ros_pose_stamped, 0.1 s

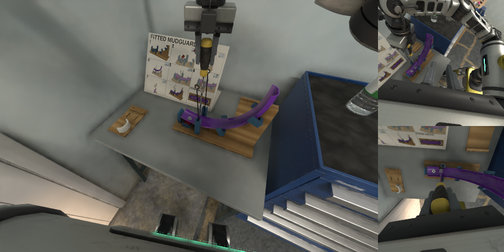R 511 29 1082, 0 1 -100, 2 -100 -1, 29. L 342 144 1260, 5 -78 -63, -99 -11 6, 25. Base. Head 9 51. Camera 114 12 1265, 62 10 -78, 16 -99 0
right_pose: {position: {x: 0.5111, y: 0.0288, z: 1.0815}, orientation: {x: -1.000, y: -0.010, z: 0.001, w: 0.003}}
right_gripper: {position: 0.0294}
left_pose: {position: {x: 0.3420, y: 0.1442, z: 1.2600}, orientation: {x: 0.680, y: -0.592, z: 0.305, w: 0.306}}
left_gripper: {position: 0.0252}
base: {forward: 0.0000, left: 0.0000, turn_left: 0.000}
head: {pan: 0.159, tilt: 0.892}

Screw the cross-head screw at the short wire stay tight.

right_pose: {position: {x: 0.5120, y: 0.0301, z: 1.0775}, orientation: {x: -0.972, y: 0.237, z: 0.001, w: 0.003}}
right_gripper: {position: 0.0193}
left_pose: {position: {x: 0.3428, y: 0.1443, z: 1.2597}, orientation: {x: 0.680, y: -0.592, z: 0.304, w: 0.307}}
